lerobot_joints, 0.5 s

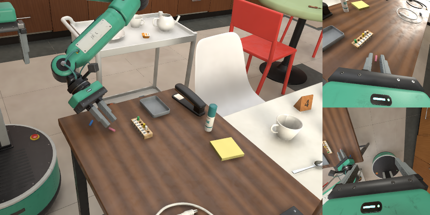R joints 112 2 -96 77 -68 90 -106, 568 104 1058, 0 0 -100, 0 -100 0, 110. L joints 91 59 -123 124 16 -81 -64, 577 361 812, 72 38 -58, 47 -88 0, 21. Torso joints 552. Camera 1239 84 1386, -66 47 -58, 52 85 8
{"right_j1.pos": 111.9, "right_j2.pos": 2.5, "right_j3.pos": -95.9, "right_j4.pos": 77.3, "right_j5.pos": -67.7, "right_j6.pos": 90.2, "right_j7.pos": -106.3, "right_grip.pos": 100, "left_j1.pos": 91.0, "left_j2.pos": 58.5, "left_j3.pos": -123.0, "left_j4.pos": 124.3, "left_j5.pos": 15.7, "left_j6.pos": -81.2, "left_j7.pos": -63.9, "left_grip.pos": 20, "t1.pos": 552.3}

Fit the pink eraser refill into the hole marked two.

{"right_j1.pos": 111.9, "right_j2.pos": 2.5, "right_j3.pos": -95.9, "right_j4.pos": 77.3, "right_j5.pos": -67.7, "right_j6.pos": 90.2, "right_j7.pos": -106.3, "right_grip.pos": 100, "left_j1.pos": 90.1, "left_j2.pos": 57.8, "left_j3.pos": -123.0, "left_j4.pos": 124.0, "left_j5.pos": 15.4, "left_j6.pos": -81.8, "left_j7.pos": -63.0, "left_grip.pos": 18, "t1.pos": 552.3}
